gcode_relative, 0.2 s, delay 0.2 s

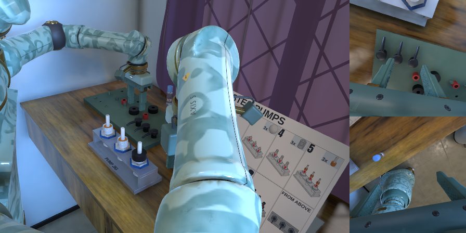R 441 -234 283, 0 0 -100, 0 -100 0, 110. L 527 333 130, 0 0 -100, -36 93 0, 54. Base. Camera 259 -546 614, 37 78 -50, 92 -39 8

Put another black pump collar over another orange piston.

T2 G91 G1 X8.7 Y33.4 Z-13.1 A-0.2 B-0.1 C17.4 S53.6
